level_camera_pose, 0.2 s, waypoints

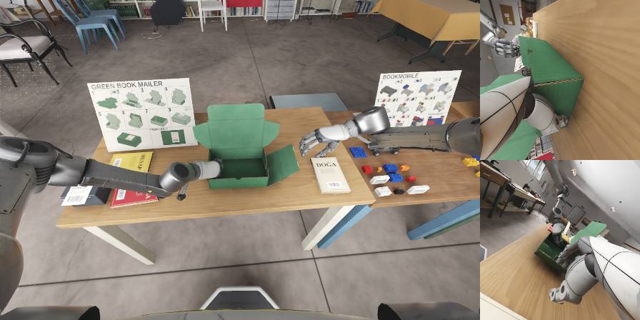R 281 569 500, -36 93 -1, -93 -36 -5, 53, tips 13 16 134, 25 86 135, 6 86 135, -11 87 131. L -124 657 503, -13 64 76, -99 -8 -10, 3, tips 17 -40 134, 20 -59 134, 7 -59 133, -12 -59 130. Base. Head 0 50. Camera 680, 0 77 64, 100 0 0
R570642375464593499407464495053t500500500i500500500m500500500r500500500 L469664376487564576401492490003t500500500i500500500m500500500r500500500 B500500500 E500500

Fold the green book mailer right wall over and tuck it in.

R573652375463593498407463494054m500500501 L469666376487564576401492490000t501464482i501519491m499507497r500503500 E499500
